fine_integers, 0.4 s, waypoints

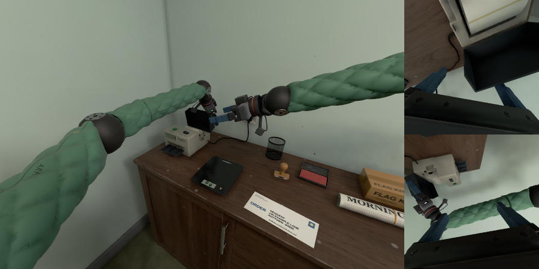R 721 -198 300, 60 71 -38, -76 65 0, 110. L 1047 -249 157, 36 -35 -87, 93 22 29, 110. Camera 152 -22 528, 87 -16 -47, -19 -98 0
72090,-19753,30037,-8448,18188,5643,10977,104710,-24885,15731,16916,20052,-477,11000

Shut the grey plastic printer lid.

72200,-19839,30025,-8445,18190,5650,10977,99402,-19651,15837,17999,21509,-380,11000
